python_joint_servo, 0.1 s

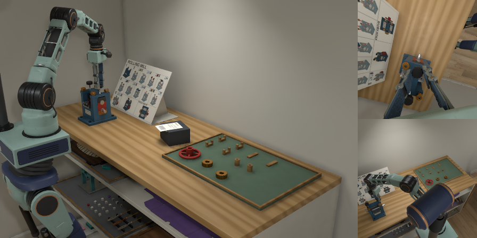R joints -33 38 7 74 -4 68 98, 492 360 214, 0 0 -100, -84 -54 0, 32. Torso joints 420. Base. Camera -519 -1542 830, 59 72 -36, 77 -63 -1
arm.servo_j([-0.581, 0.668, 0.125, 1.299, -0.078, 1.179, 1.707])
arm.gripper.move(0.032)
torso.move(0.420)
base.move(0.000, 0.000, 0.000)

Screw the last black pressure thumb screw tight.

arm.servo_j([-0.653, 0.663, 0.013, 1.303, -0.008, 1.173, 2.146])
arm.gripper.move(0.027)
